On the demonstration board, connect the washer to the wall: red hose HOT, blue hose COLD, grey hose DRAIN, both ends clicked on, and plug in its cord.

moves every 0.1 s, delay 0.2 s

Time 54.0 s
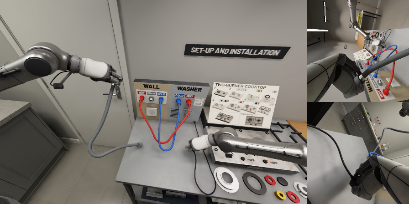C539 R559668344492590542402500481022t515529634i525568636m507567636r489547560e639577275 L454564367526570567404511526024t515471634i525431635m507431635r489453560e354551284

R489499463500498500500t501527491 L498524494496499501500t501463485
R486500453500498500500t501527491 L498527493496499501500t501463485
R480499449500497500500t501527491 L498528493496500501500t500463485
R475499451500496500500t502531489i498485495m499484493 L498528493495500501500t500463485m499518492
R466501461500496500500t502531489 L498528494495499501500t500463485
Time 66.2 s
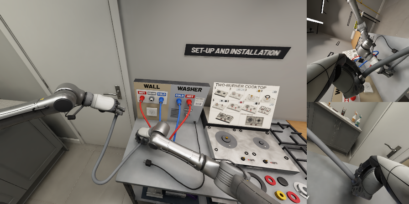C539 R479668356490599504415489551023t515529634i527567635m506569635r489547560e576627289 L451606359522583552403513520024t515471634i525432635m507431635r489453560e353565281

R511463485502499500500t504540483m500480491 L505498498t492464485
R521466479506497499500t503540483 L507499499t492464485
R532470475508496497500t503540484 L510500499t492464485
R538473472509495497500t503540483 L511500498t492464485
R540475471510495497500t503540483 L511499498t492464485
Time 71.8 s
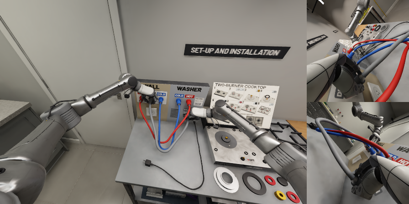C539 R561656396466585540410458514023t515529634i527567636m507569636r489547560e613600292 L494624405515594529401512512024t515471633i525431635m507431635r489453560e407585329

R502498512t506541482 L501498512t493462484
R503498514t505542481i497478491m499479489 L501499514t493462484
R502498513t505542481 Lt505460483i497520493m499520491
Rt505542481m498479490 Lt505460483
R501498505t505542482 L500499505t505460483
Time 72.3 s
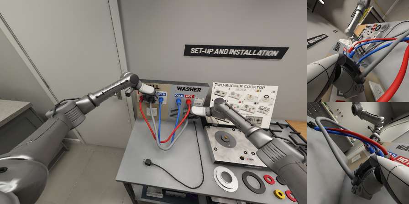C538 R562656400466585540410458513022t515529634i526567635m508569635r489547560e609600298 L495624410515595529401512512024t515471633i526431635m507431635r489453560e411584333

R501498502t505542482 L500499502t505460483
R500498500t505542482 L499499499t505461483
R500497498t505542481 L499499498t505460483
R500497498t505542481 L499499498t505460483m498520491
Rt505542481 Lt505460483
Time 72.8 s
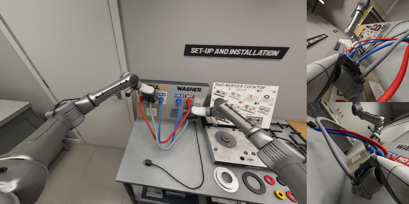C539 R562656399466585540410458513022t515529634i527567635m506569635r489547560e611600294 L494624408515594529401512512024t515471633i525431635m508431635r489453560e409584330

R501498500t505542481 L499499500t505460483
R501498501t505542481 L499499501t505460483
Rt505542481 Lt504460483
Rt505542481 Lt504460483
Rt505542481 L500499501t504460483
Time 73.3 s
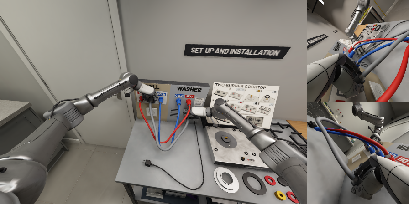C539 R562656398466585540410458513022t515529634i527567635m505569635r489547560e611600294 L494624407515594529401512512024t515471633i525431635m506431635r489453560e409584330

Rt505542481 Lt504460483
R501498501500501500500t503533488i497484494m500484493 Lt503469489i498515495m500515494
R501498500t501512497i499495498m500494498 L499499500t501489497i499505498m500505498
R500498499t500499500i500501500m499500500 L499499499t500501500i500499500m499500500
R500498499m499500500 Lm499500500
Rm500501500 Lm499500500
Rt500500499i500501500 Lt500500499i500499500m500499500
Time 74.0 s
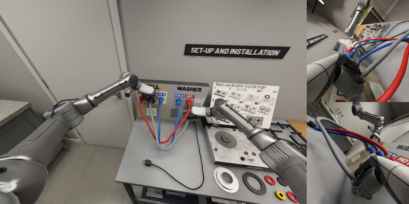C539 R562656398466585540410458514027t515527634i527569635m505570636r489547560e611600293 L494624407515594529401512512028t515473634i525429636m506430635r489453560e409584329

R501497498t500498500i500503500m500502500 L499497498t500502500i500497500m500497500
R502493495t499495499i499508499m500506499r500498503 L498489494t499505500i500492500m501493500r500502503
R503489491t499493500i499512499m501511499r500497507e509494497 L496479488501500500500t499508501i500490500m501490500r500503507e490490500
R504485488t499492500i499512500m501512500r500497507 L493473482501499500500t498509501i500489500m501489500r500503507
R506481487t499495500m501507500r500498507 L489474477501498501500t499508500i500491500m500490500r500502507
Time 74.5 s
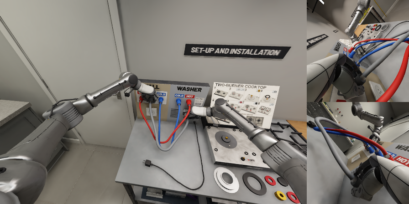C539 R562654396466585540410458514035t514524634i526574635m505575635r489546562e614599291 L494621405515594529401512512036t514476634i525424636m506424635r489454562e405582328

R507482486i500503500r500499505 L484482470503493503500m500494500
R508485485 L479491463505487505500r500500503
R510488482500498499500 L476497458506485505500t500501500
R513490479501497497500 L475499457506485505500r500500501
R516493477501497496500 L475500457506485506500
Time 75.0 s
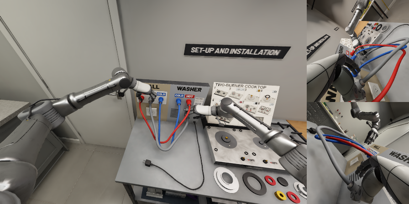C539 R566646390467585541410458514050t513518634i526584635m507584635r489543571e624595284 L485612391505593537400506499056t513485634i525413636m507413635r489457570e387580319

R518496475501497496500e517491484 L477501457507485507500
R518496473501496496500 L480505459507484507500
R518495472501496496500 L484509460506484507500
R516495471500496496500 L490516461506484507500
R514493471500496496500 L497522461507484507500
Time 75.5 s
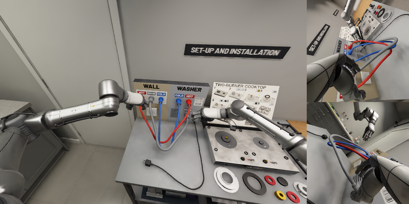C539 R575643378471587541407465507050t513517634i526584635m507584635r489543571e635591273 L472613370483587547405498470057t513486634i525413636m507413635r489457571e376586308

R511492471500496496500 L503528463507484507500
R509491470501496496500e515485481 L508532464506484507500
R507490469501496496500 L510534464506484508500
R506488469501496496500 L511535463507484508500
R505488469500496496500 L510535463507484508500
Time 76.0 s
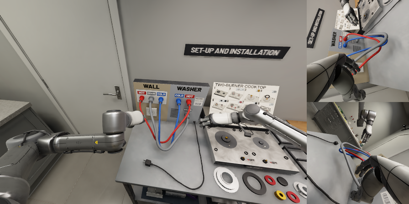C539 R582640362475588541404473500050t513517634i526584635m507584635r489543571e644583261 L471625350460578549418494444057t513486634i525413636m507413635r489457571e389608305

R505488469500496496500 L510534464506484508500
R505489469500497496500 L512535466506484508500e549555464
R505488470501497496500 L515536468507484507500e554566437
R504488470501496496500 L518537471507484508500e554557433
R504488470501496496500 L521537475507484508500e554541441
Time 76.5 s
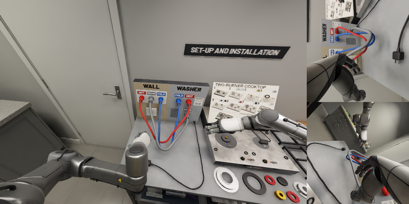C539 R586633344480589541402481494050t513517634i526584635m507584635r489543571e650573248 L477645330437565542441494419057t513486634i525413636m507413635r489457571e412636289

R503491474500497497500 L525537481506485508500e554529447
R502492479500497497500 L527537486506486507500e554521451
R501493484 L523531489505489506500e546513461
R501495489500498499500 L517522492504492504500e534506473
R500497494 L508512495502496502500e519502486
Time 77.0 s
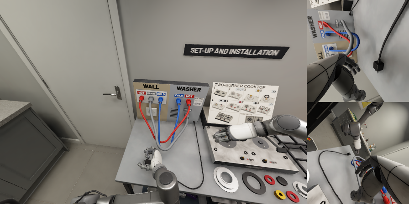C539 R588629333484590541401487488050t513517634i526584635m507584635r489543571e653563240 L488661322421553529464498407057t513486634i525413636m507413635r489457571e439651262

L502504498
L499501499
R498499499
hold
hold
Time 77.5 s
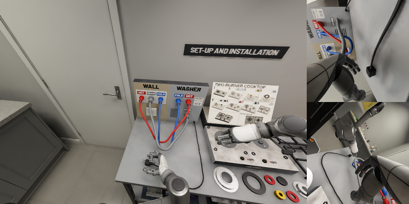C539 R588628331483590541402488487050t513517634i526584635m507584635r489543571e653562239 L491666320417550526469500405057t513486634i525413636m507413635r489457571e444651258

R499499498 L499500499
R498499498 L498500499
hold
hold
hold
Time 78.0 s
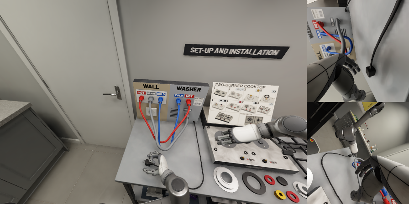C539 R588628330483590541402488487050t513517634i526584635m507584635r489543571e653562239 L491666320418550527469500405057t513486634i525413636m507413635r489457571e443651258

L501507507500499500500t501496500i500503500m500504500e506500496
L502515514t501495500i500505500m500505500e511500493
L501519513t501495500m500505500e508500496
L501520509t501496500i500506500m500505500
L500520504t501496500i500506500m500505500
L499518501i500506500m500505500
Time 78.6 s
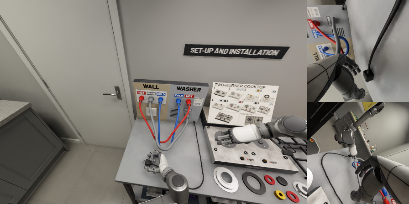C539 R588628330483590541402488487050t513517634i526584635m507584635r489543571e653562239 L492673325417550525470499404047t513481634i525417636m507418635r489457571e446651256

L498511499t501497500i500506500m500505500
Lt501497500i500506500m500505500
L499500499t501497500i500506500m500505500
Lt501496501i500506500m500505500
Li500506500m500505500
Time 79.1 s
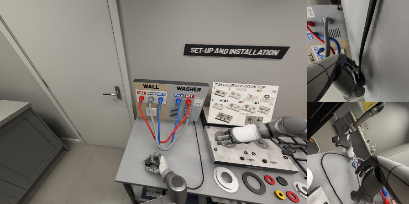C539 R588628330483590541402488487050t513517634i526584635m507584635r489543571e653562239 L492679326417550526470500405034t514476634i525427636m507426635r489457571e446651256

Lt501496500i501507499m500505500
Lt500499500i501502500m500505500
Lm500505500
Lt501492499i499505499m500502499
Lt502481495i499509497m500505497r500499498
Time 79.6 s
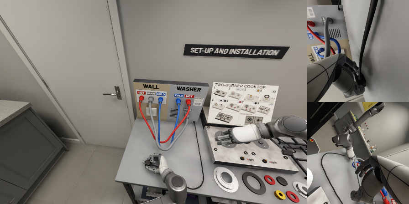C539 R588628330483590541402488487050t513517634i526584635m507584635r489543571e653562239 L492679326417550526470500405026t514474635i526432636m507432636r489457571e446651256

L499498499t503471491i498514495m499510494r500500497
L498488500t505461484i497520492m499517491r500500497
L497479502500501500500t504464486i497519492m499516492r500500497
L492481506500506500500t503472491i497516495m499513495r500500497
L487488511500512500500t503472491r500500497
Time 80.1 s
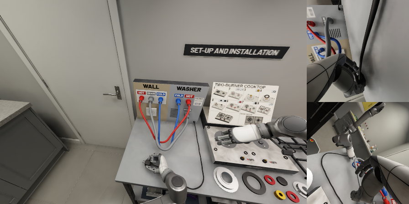C539 R588628330483590541402488487050t513517634i526584635m507584635r489543571e653562239 L492676326417550526470500405022t515471634i526433636m507433635r489457568e446651256

L483494515500517500500t503470489i497516494m499513494r500499497
L481497517501518500500t504466487i497519493m499515493r500499497e454495513
L481499518501518500500t504463485i497520492m499517492r500499497e453492515
L483499518500518500500t504461483i497521491m498518491r500499497
L484499519500519499500t504461483
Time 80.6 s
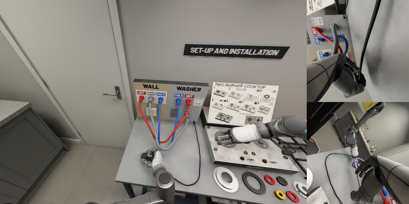C539 R588628330483590541402488487050t513517634i526584635m507584635r489543571e653562239 L485671334427550546447500415022t515471634i525433636m507433635r489455563e425650261

L485499519500519499500t504462484r500499499
L487499520500519500500t504462484r500499499
L489499521500518500500t504462484
L491499523500518499500t504462484
L493500523500519499500t504462484e466474524
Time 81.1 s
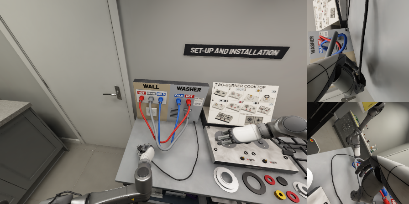C539 R588628330483590541402488487050t513517634i526584635m507584635r489543571e653562239 L479671346446550568421499438022t515471634i526433636m505433635r489454560e403641269

L495499524500519499500t504462484e469472526
L496499525500519499500t504462484
L497500526500519499500t503462484
L497500526500519499500t503462484
L497498526499518499500t503462484
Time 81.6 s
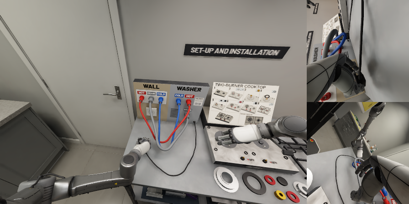C539 R589628330483590541402488487050t513517634i526584635m507584635r489543571e653562238 L478671359472550582405500468022t515471634i526433636m505433635r489454560e388627280

L498498525499519500500t503462484
L499497525500519500500t503462484
L500496525500518499500t503462484
L504493527499514499500t503462484
L508490530499509500500t503462484
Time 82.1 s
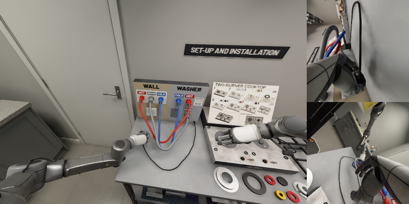C539 R589628330483590541402488487050t513517634i526584635m507584635r489543571e653562238 L479670373501550587400500502022t515471634i526433636m505433635r489454560e383618289

L513486531t503462484
L516483531t502462484m501517492
L519481529t502462484
L518480528t502462484
L515483523t502462484
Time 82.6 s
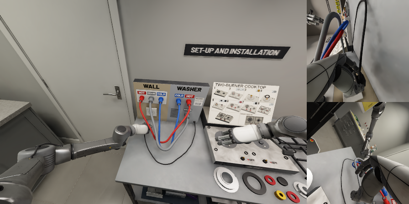C539 R588628330483590541402488487050t513517634i526584635m507584635r489543571e653562238 L486664389511551586401500513022t515471634i526433636m507433635r489454560e390610304

L512486517t502462484
L506492509t502465486i496520492m498516493
Lt502463485
L499499499t502462484i496521491m498517492
Lt502462484
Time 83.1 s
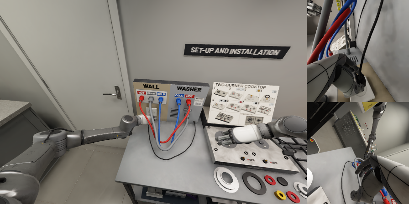C539 R588628330483590541402488487050t513517634i526584635m507584635r489543571e653562238 L492658399511551585401500513022t515471634i525433636m508433635r489454560e395605312

Lt502462484
L500498504500501500500t502462484
L502498509500502500500t502462484
L502498509499502500500t502462484
L501498507t502462484
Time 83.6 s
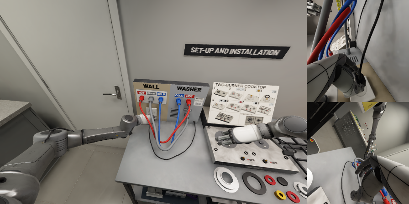C539 R588628330483590541402488487050t513517634i526584635m507584635r489543571e653562238 L493658401512551585401500514022t515471634i524433636m507433635r489454560e396606313

L500498506t502462484
L500499505t502462484
Lt502462484
Lt502462484
Lt502462484
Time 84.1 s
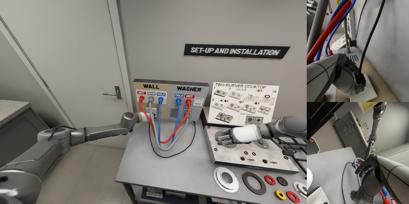C539 R588628330483590541402488487050t513517634i526584635m507584635r489543571e653562238 L494657404513551585401500515022t515471634i524433636m507433635r489454560e398605314

L498499500t501462484
Lt501462484
L498499501t502461483i498522491m498518491
L499499503t502460483
L499499506t502460482
R499499499 L499499508t502460482
L500499510t502460482
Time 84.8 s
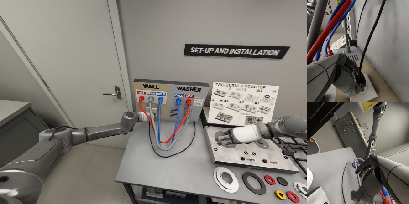C539 R588628330483590541402488487050t513517634i526584635m507584635r489543571e653562238 L494657405513551585401500515022t515471634i526433636m506433635r489454560e399605315

L500498511t502460482
L499499511t502460483
L499499513t501460483
L500499515t501460483
Lt505459482m499518491
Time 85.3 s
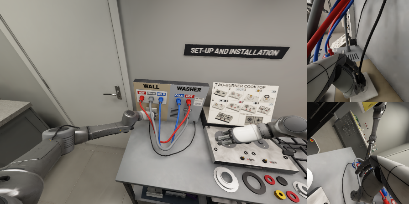C539 R589628331483590541402488487050t513517634i526584635m507584635r489543571e653562239 L495657409513552585401501515021t515471634i526433635m506433635r489454560e402606317

Lt505459482
L498498505t505459482
L498498502t505459482
L498498499t505459482
L498498497t505459482
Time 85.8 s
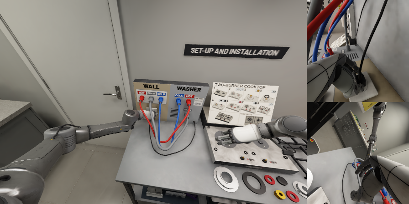C539 R589628331483590541402488487050t513517634i526584635m507584635r489543571e653562239 L494657409513552584401500515022t515471634i526434635m505433634r489454560e402605317

L498498497t505459482
Lt505459482
L498498499t505459482
L499498500t505459482
Lt505459482
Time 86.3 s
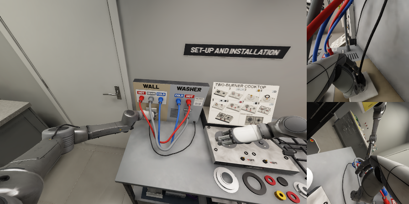C539 R588628330483590541402488487050t513517634i526584635m507584635r489543571e653562238 L494657408513552585401500515022t515471634i526433635m505433634r489454560e401605316

Lt505459482
Lt505459482
Lt505459482
L498499499501500500500t503468488i497516494m500514494
Lt501489497i499506498m500505498
L498498498t500501500i500499500m500499500
hold
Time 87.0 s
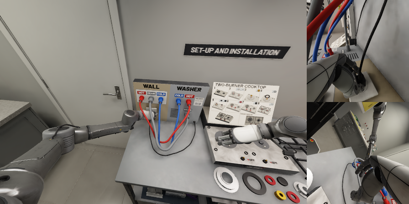C539 R588628330483590541402488487050t513517634i526584635m507584635r489543571e653562238 L494657408514551585401500516022t515471634i526433636m505433635r489454560e401605315

Lt500501500
Lt500501500i500500499m500500499
L498499496t500503500i500498500m500498500
L497498487t499505500i500492500m500493500r500501503
L496497477t499506500i499488500m501489500r500502506
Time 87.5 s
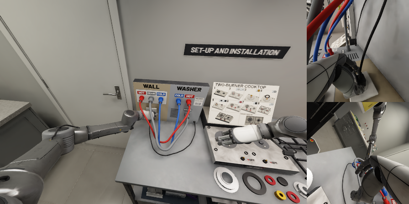C539 R588628330483590541402488487050t513517634i526584635m507584635r489543571e653562238 L494657408513551585401500515028t515474634i526430636m505430635r489454560e400605315

L495495470t499508500i499488499m501488500r500503507
L494495468t499505500i500493500r500502507
L489495467i500497500r500501505
L483495468e476493487
L474494467r500500502
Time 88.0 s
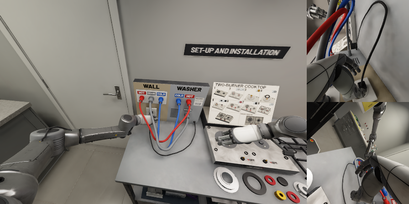C539 R589628330483590541402488487050t513517634i526584635m507584635r489543571e653562238 L491655393513551585401500515050t513482634i526416636m506416635r489457569e390603311

L466493466
L462490464498501500500
L463486465495502499500
L464482466490504499500
L465480467486506499500
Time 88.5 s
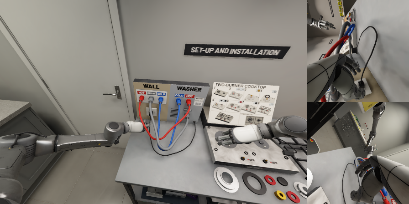C539 R589628330483590541402488487050t513517634i526584635m507584635r489543571e654562238 L474651375514554583401501516050t513483634i526416635m506416635r489457571e372594298

L465478468484507499500
L466477468484507499500
L467478469484507499500
L469479471485506499500
L475483477488505500500
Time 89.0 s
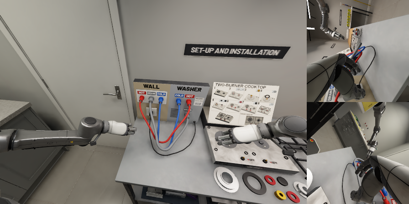C539 R589628330483590541402488487050t513517634i526584635m507584635r489543571e654562238 L457640357524574563404508526050t513482634i526416635m506416635r489457571e357568289

L483488484492503500500
L491494492495502500500
hold
hold
hold
